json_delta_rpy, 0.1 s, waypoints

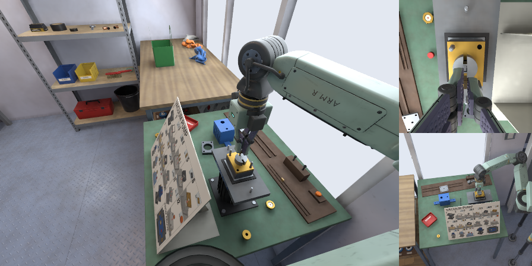R 568 -119 237, 0 0 -100, -25 97 0, 4. Base. Head 0 42. Camera 239 0 586, 74 0 -67, 0 -100 0

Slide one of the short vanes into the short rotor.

{"arm": {"position": {"x": 0.6, "y": -0.1, "z": -7.9}, "rotation": {"roll": -0.1, "pitch": 0.1, "yaw": 0.3}, "grip": 0.00}, "base": {"forward": -0.5, "left": 0.6, "turn_left": 0.0}, "head": {"pan": -0.2, "tilt": 0.0}}
